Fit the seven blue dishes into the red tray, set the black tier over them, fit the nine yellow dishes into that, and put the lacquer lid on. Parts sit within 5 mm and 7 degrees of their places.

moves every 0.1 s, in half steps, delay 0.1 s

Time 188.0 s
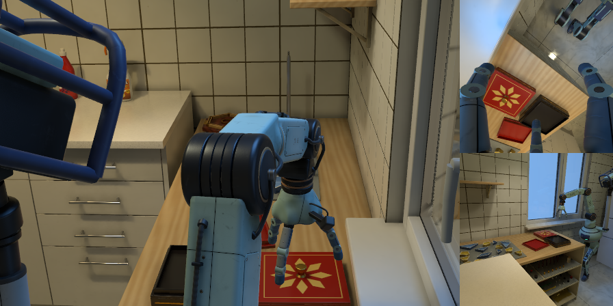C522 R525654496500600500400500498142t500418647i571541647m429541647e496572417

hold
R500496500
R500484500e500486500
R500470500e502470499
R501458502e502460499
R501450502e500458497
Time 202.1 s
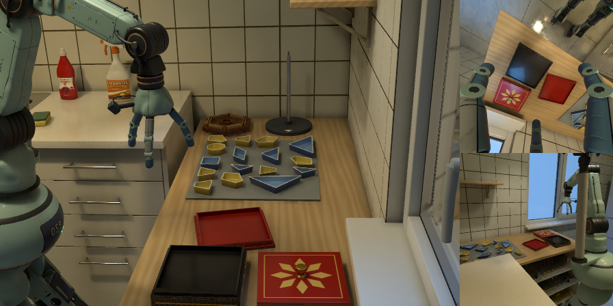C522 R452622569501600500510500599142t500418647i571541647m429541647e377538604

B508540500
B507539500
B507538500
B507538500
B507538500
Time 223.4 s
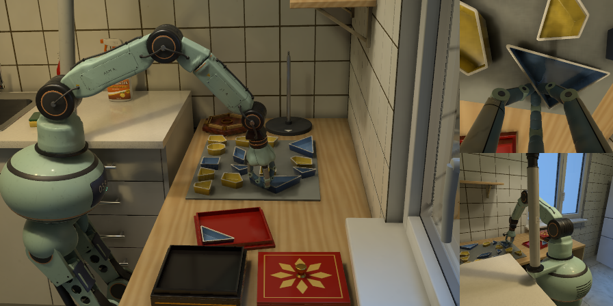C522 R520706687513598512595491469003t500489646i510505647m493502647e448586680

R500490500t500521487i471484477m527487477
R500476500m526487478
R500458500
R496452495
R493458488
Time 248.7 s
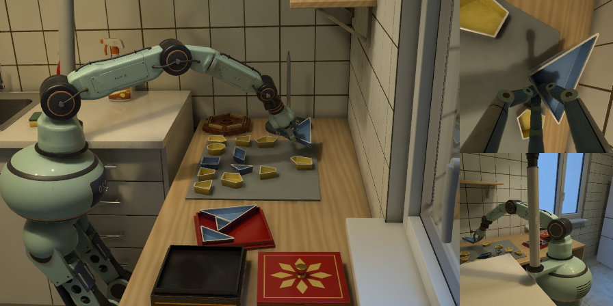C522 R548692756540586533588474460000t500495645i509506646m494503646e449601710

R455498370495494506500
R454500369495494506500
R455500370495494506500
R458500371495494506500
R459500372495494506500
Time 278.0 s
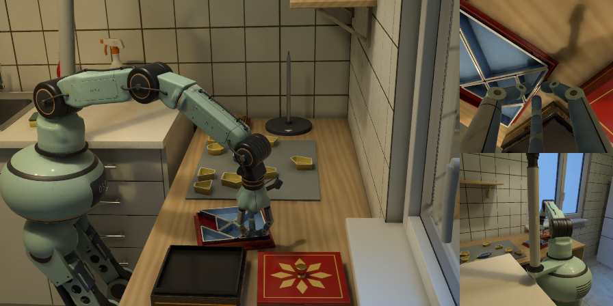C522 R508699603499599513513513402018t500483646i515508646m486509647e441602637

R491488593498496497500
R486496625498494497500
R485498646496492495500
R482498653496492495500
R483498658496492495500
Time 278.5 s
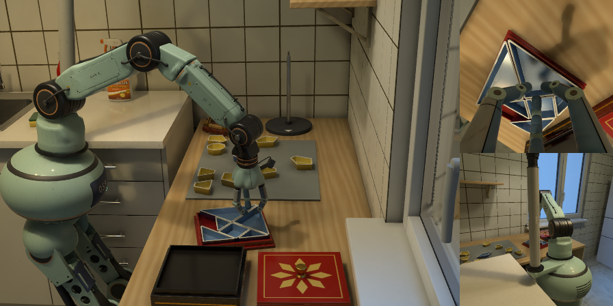C522 R505695630502599510518509402018t500483646i515508646m486509647e440582652

R483500658496492495500
R483500658496492495500
R485500656498492497500
R485498656498492497500
R483500658496492495500
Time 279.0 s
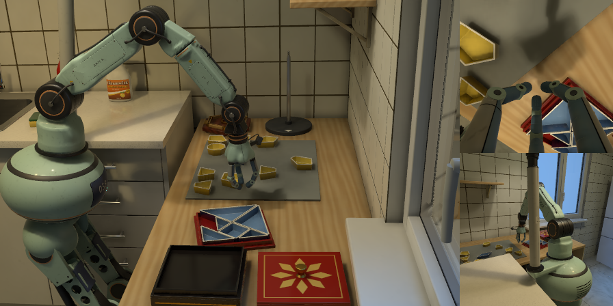C522 R501695672506600506526504403018t500483646i515508646m486509647e438570675

R483500658496492495500
R483500658496490495500
R483500658496490495500
R484500655498492497500
R485500656498492497500
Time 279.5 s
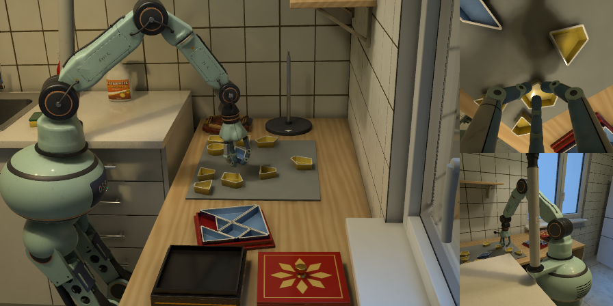C522 R497695715510599501534498406018t500483646i515508646m486509647e435568698

R486502651496492495500
R485510631496494495500
R488516605499494496500
R492518567
R497516532
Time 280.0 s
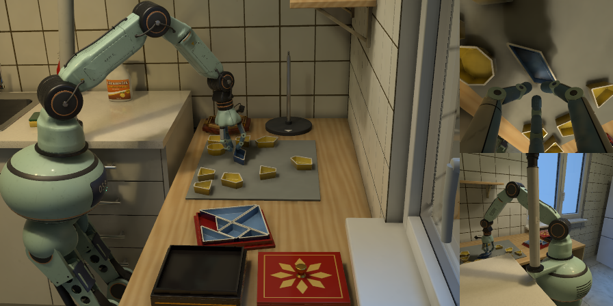C522 R493697752514599498540493408018t500483646i515508646m486509647e433574719

R500510510500500500500
hold
hold
hold
R500500500
hold
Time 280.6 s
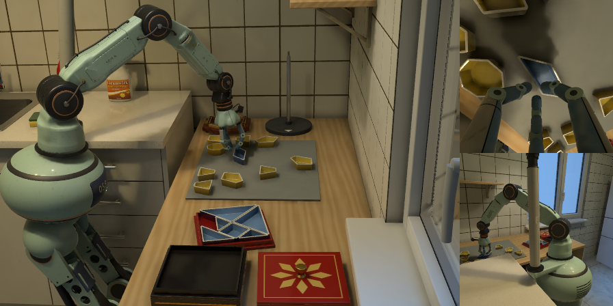C522 R493699757514599498540493409018t500483646i515508646m486509647e433577722

hold
R500502500
R500506500
R502508499
R502508499
R500508497
R499508498
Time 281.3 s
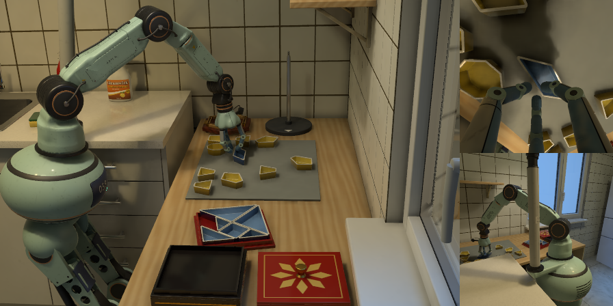C522 R493701757514599498540493409018t500483646i515508646m486509647e434578722

R500510500
R500512500
R500512500
R500510500
R500510500t500505500i496498500m504497500
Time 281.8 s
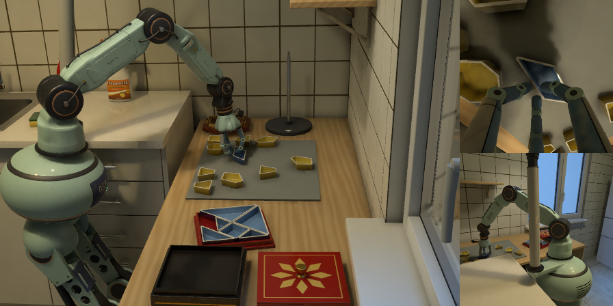C522 R493704757514599498540493409018t500483646i515508646m486509647e435580723

R500512500
R500510500t500505500i496498500m504497500
Rt500505500i495498500m505497500
Rt500505500i496498500m505498500
Rt500505500i499500500m505497500
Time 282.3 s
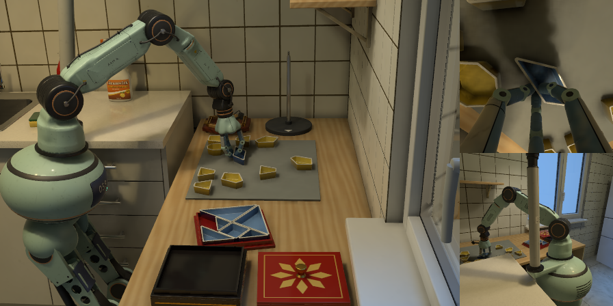C522 R493706757514599498540493409006t500490647i511506647m491505647e435581723

Rt500501500i498499499m502499499
Rt500508495i487492492m512493492
Rt500516489i477486483m521488483
R500496500t500522485i471483477m527485477
R500490500
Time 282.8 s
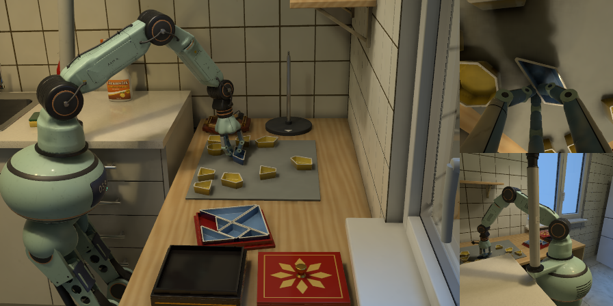C522 R493706757514599498540493409000t500493645i509505646m494503645e435581723

R500476500
R500458500t500520487
R499450493
R498456484
R492470461500498500500
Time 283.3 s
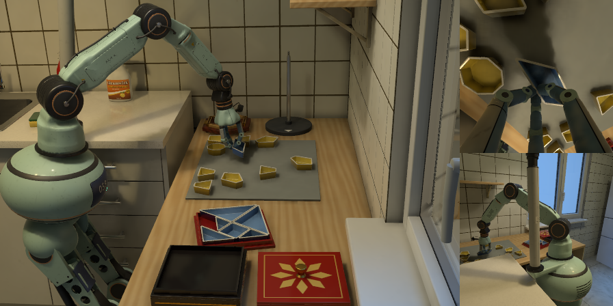C522 R493697756514599499540493409000t500493645i508505646m494502645e433576721

R488484429500496500500
R481494398501496502500
R477498376501494502500
R475500367500494500500
R474500366500494500500
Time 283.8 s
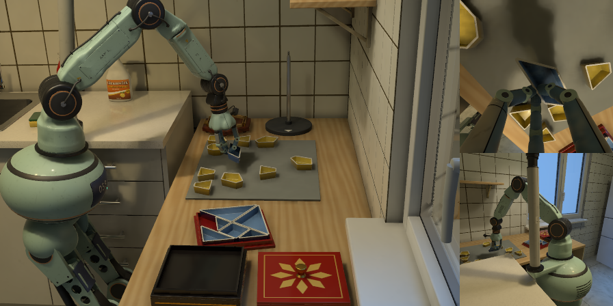C522 R488694731514599500544494410000t500493645i508505646m494502645e430565709

R474500366500494500500
R474498363498494501500
R474498363498494501500
R476500364500492500500
R476500364500492500500
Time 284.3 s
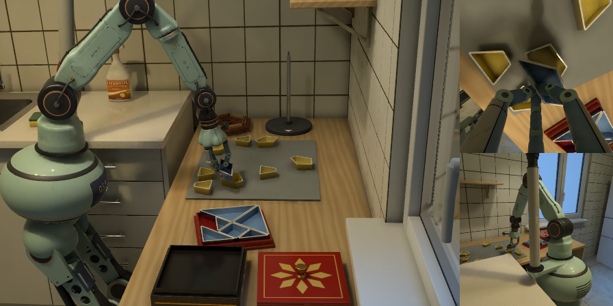C522 R481694694514599502549494413000t500493645i508505646m494502645e428558689

R474500363498494501500
R473500364498494501500
R474500363498492501500
R476500364497492500500
R474500366499492498500
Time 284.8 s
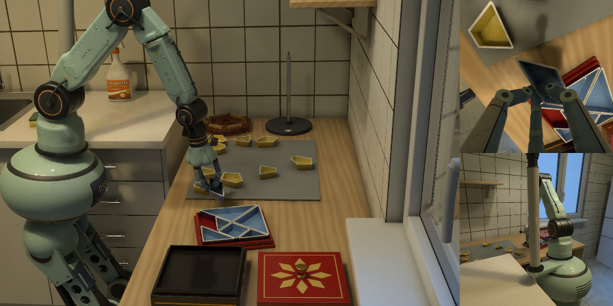C522 R474694656514599503555495417000t500493645i508505646m494502645e425556669

R477502376500494500500
R480508396498496501500
R485512425498496501500
R491516459
R496514482
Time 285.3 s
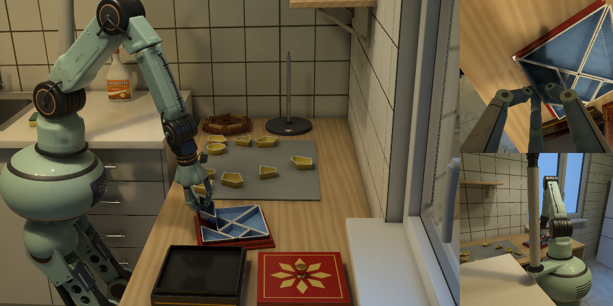C522 R468696629514599504559495419000t500493645i508505646m494502645e422559652

hold
hold
hold
hold
hold
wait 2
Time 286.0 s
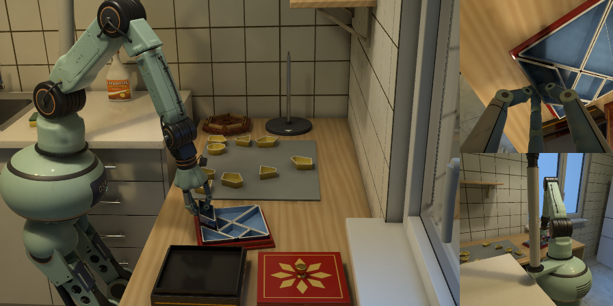C522 R468697628514599504559495419000t500493645i508505646m494502645e423561651

R500502500499498498500
R499506498499496498500
R499508498500496500500
R500508500
R500510500
R500510500
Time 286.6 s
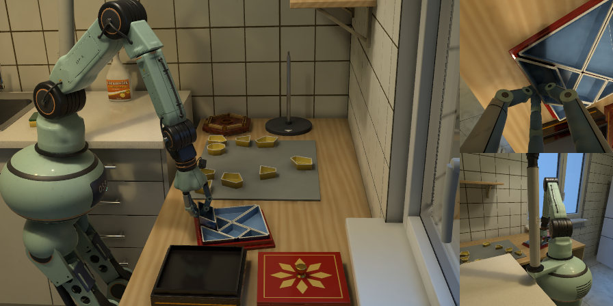C522 R468699628514599504560494421000t500493645i508505646m494502645e424562650

R500510500
R500510500
R500510500
R500508500
R500508500
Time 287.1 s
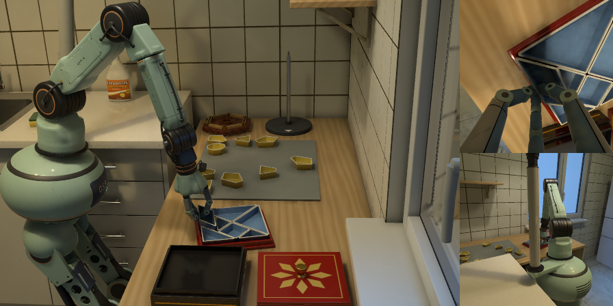C522 R468702628514599504560494421000t500493645i508505646m494502645e425564649

R500508500
R500510500
R500510500
R500508500
hold
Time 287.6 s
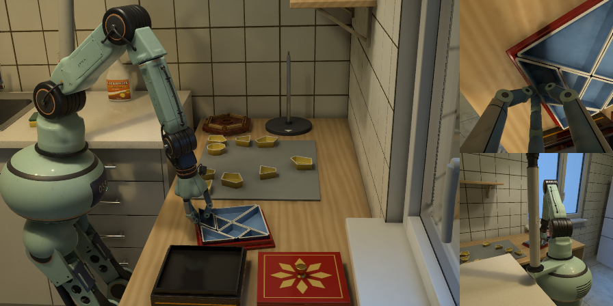C522 R468704628514599504560494421000t500493645i508505646m494502645e426565648

hold
hold
Rt500510494i485491491m514492491
Rt500501500i499500500m501500500
Rt500498500i502501500m498501500
Rt500496499i503502499m497502499
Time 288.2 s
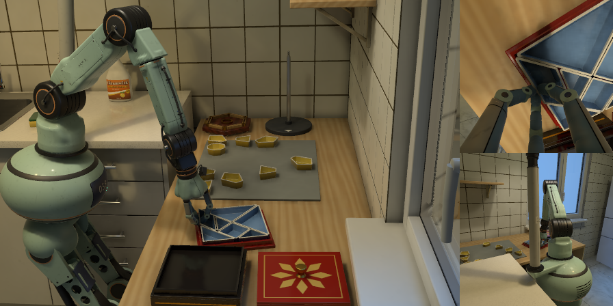C522 R468705628514599504560494421001t500493646i509505647m494503646e427566648

Rt500494500i505503499m494504500
Rt500494501i505503500m494504501
Rt500495501i503501500m495504501
hold
Ri499500500
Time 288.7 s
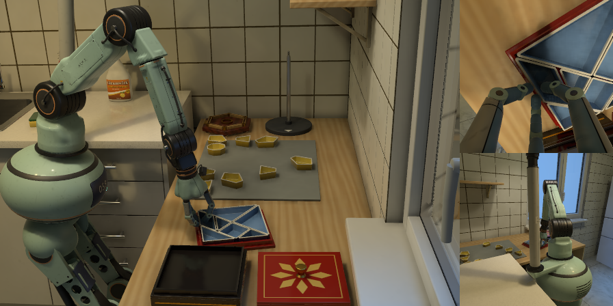C522 R468705628514599504560494421015t500485646i515509646m487507646e427566648

hold
Rt500499500
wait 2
R500494500t500489500i510505500m490506500
R500486500
R500468500
R502450496500496500500
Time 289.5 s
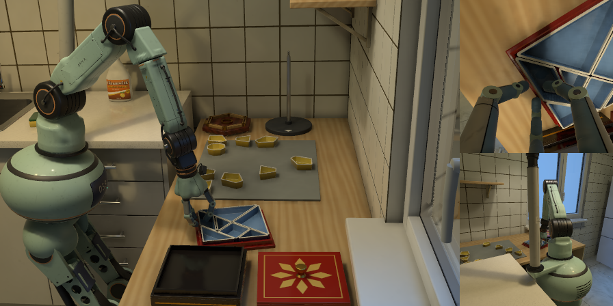C522 R468703628515599504560494420032t500475646i520512646m480512646e426565649

R509446483498486497500
R518452468495474494500
R533470441490454490500
R545486417483438485500
R550498405479428483500
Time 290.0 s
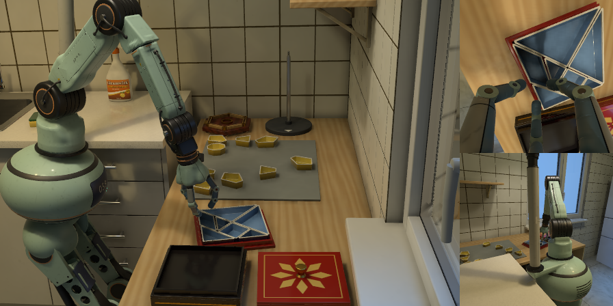C522 R472691620519598503575488435039t500472646i524514646m476514646e420559649

R554500400476422483500
R557500397472420481500
R557502397470422481500
R556502396466422483500
R556502396464422483500
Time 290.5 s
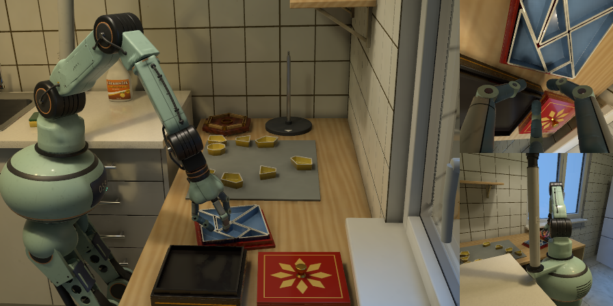C522 R487691593534594499594466504040t500472646i524514646m476514646e422570636

R555502399462426484500
R555502401461430485500
R548502415465440487500
R537502433471454489500
R524502459481472492500
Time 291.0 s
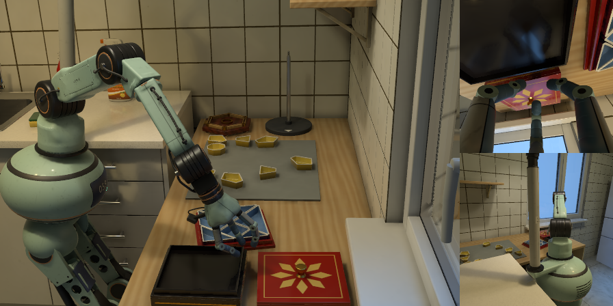C522 R502691567547588496563469571040t500472646i524514646m476514646e424587623

R511506481491488495500
R505512496
R503514500499500498500
R501510502
R500504500
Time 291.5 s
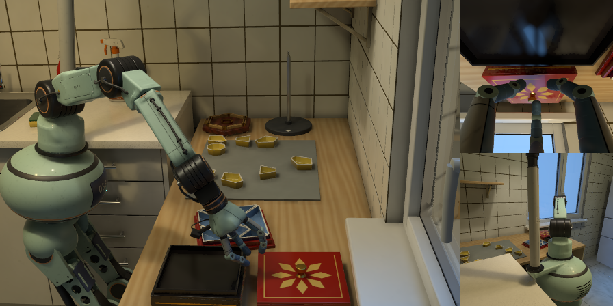C522 R505693561551586495552474582040t500472646i524514646m476514646e425594620

hold
hold
hold
B493500500
B481500500
B468499500
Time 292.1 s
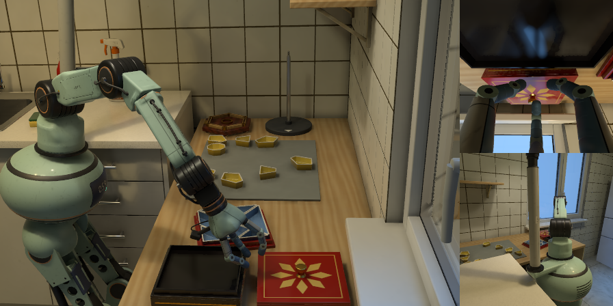C522 R504694561551586495552474582040t500472646i524514646m476514646e424594620

B456499500
B447499499
B441499499
B439499499
B439499500
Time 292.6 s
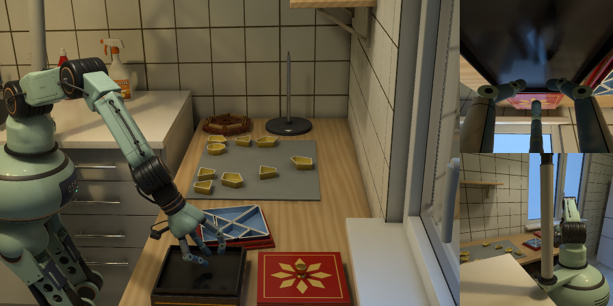C522 R476693563551586495552474581040t500472646i524514646m476514646e399594622

B441499500
B446499500
B455499499
B466499499
B479499500
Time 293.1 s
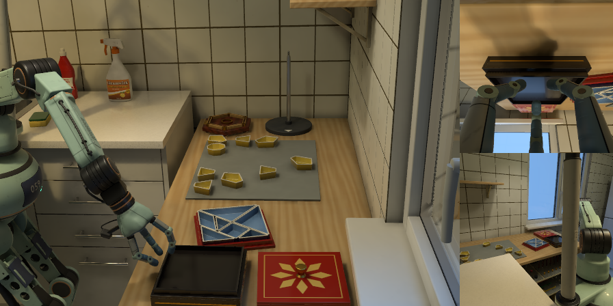C522 R447693565551586495552474581040t500472646i524514646m476514646e369594624

B492500500
hold
hold
hold
hold
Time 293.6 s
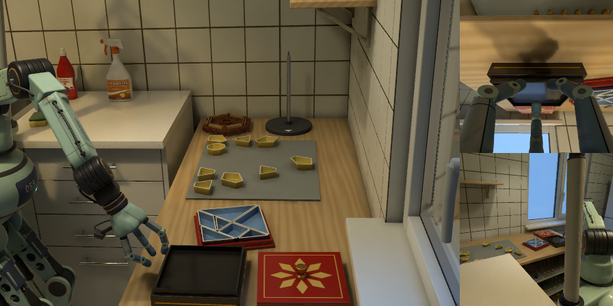C522 R444693565551586495552474581040t500472646i524514646m476514646e364594625

hold
hold
hold
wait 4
R503504500
R503508500
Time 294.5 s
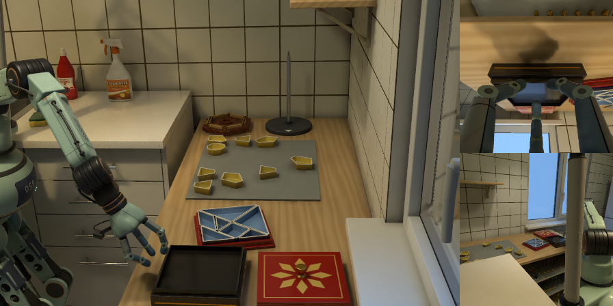C522 R444693565551586495552474581040t500472646i524514646m476514646e363594625

R504510499
R504510499
R504510499
R506508501
R506510501
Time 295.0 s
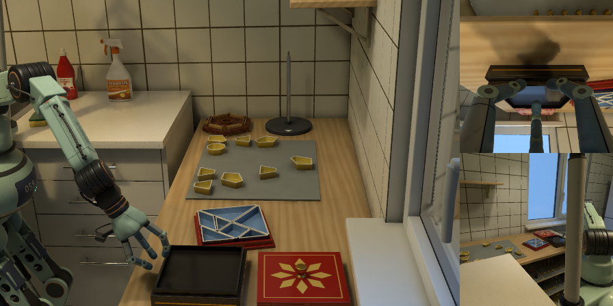C522 R445696565551586495552474581040t500472646i524514646m476514646e364596624

R504510499500498500500
R504510499
R504508499
R503510500
R500510500
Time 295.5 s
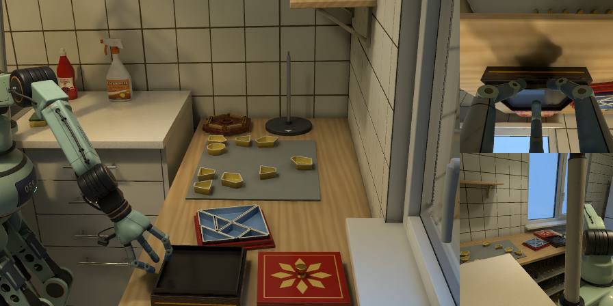C522 R446698565551586495551474582040t500472646i524514646m476514646e365599624

R500510500
R500510500
R500510500
R500510500
R500510500
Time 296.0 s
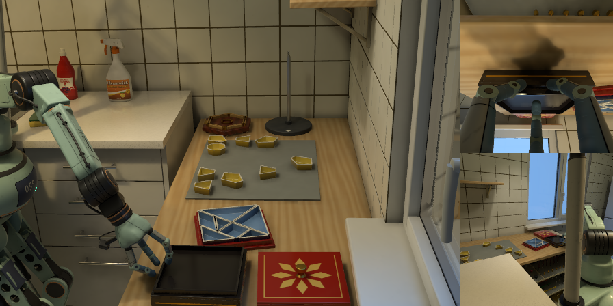C522 R446701565551586495551474582040t500472646i524514646m476514646e365601623

R500510500
R500510500
R500510500
hold
hold
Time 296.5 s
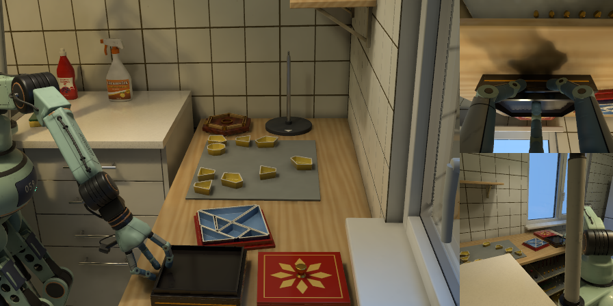C522 R446704565551586495551474582040t500472646i524514646m476514646e366603623

hold
Rt500504500i496498500m504498500
hold
Rt500504500
Rt500504500i496498500m504498500
Rt500504500i496498500m503498500
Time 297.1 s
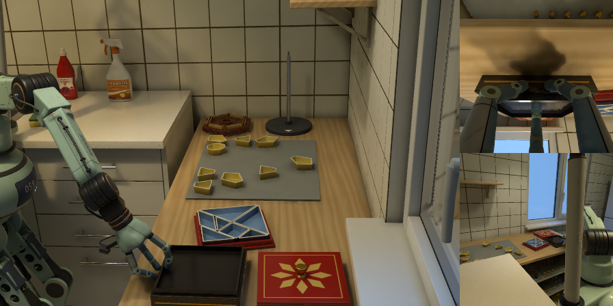C522 R446704565551586495551474582032t500476646i521512646m479512646e366603623

Rt500504500i496498500m504498500
Rt500504500i496498500m499500500
Rt500504500i496498500
Rt500504501i496498500
Rt500504501i495497500
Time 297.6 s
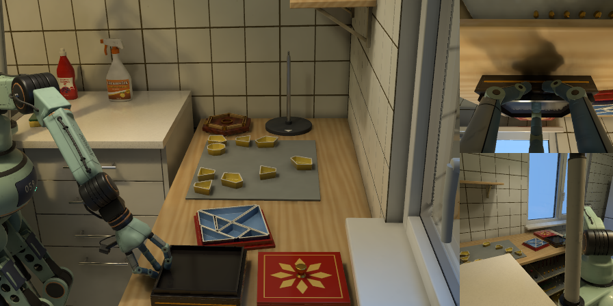C522 R446704565551586495551474582024t500482646i517509647m480512647e366603623

Rt500505500i495497500
Rt500506500i494497500
Rt500506499i494497499
Rt500506499i493497499
Rt500507499i494497499
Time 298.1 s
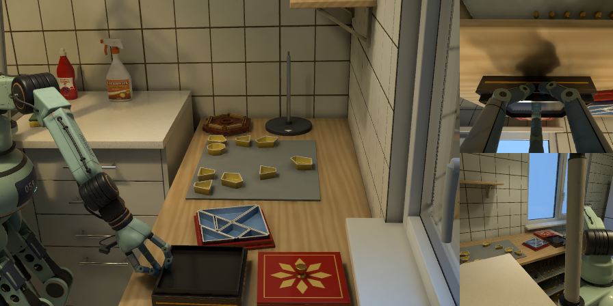C522 R446704565551586495551474582017t500489647i511505647m478513647e366603623

Ri494498499
Rt500504498i494497496m508496497
Rt500510493i485492490m518490492
Rt500517488i477487482m527485485
Rt500518488i476487481m528484483
Rt500518489i476487481m528484483
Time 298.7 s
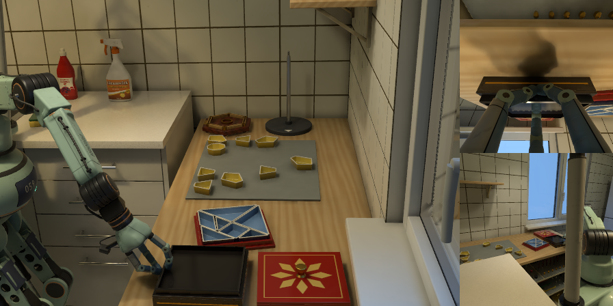C522 R446704565551586495552474582009t500494645i507503646m478513647e366603623

hold
hold
R500496500
R500492500
R500480500
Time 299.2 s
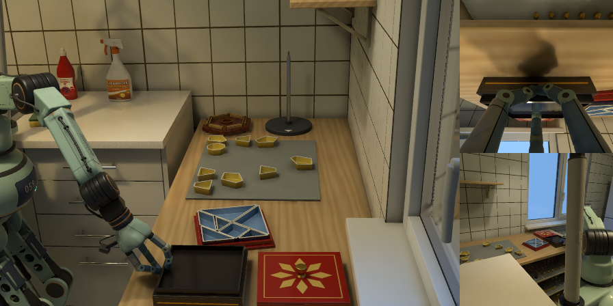C522 R446704565550586495552474582009t500495645i507502646m479513647e366603623

R500468500
R502456499
R502448499
R500452500
R500460503
